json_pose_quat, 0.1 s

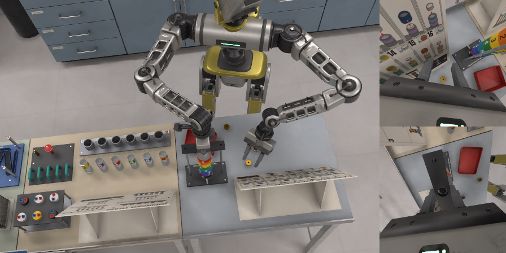R 503 -41 292, 1 -2 -100, -96 -29 0, 35. L 474 143 170, 52 -24 -82, -42 -91 0, 44. Base. Camera 1116 150 1625, -45 -17 -88, -21 97 -8
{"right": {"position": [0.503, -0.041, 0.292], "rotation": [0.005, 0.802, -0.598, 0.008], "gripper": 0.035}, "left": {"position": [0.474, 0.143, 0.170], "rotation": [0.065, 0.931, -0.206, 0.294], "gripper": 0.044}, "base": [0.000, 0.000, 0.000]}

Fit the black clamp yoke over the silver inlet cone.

{"right": {"position": [0.502, -0.041, 0.288], "rotation": [0.005, 0.801, -0.598, 0.008], "gripper": 0.025}}
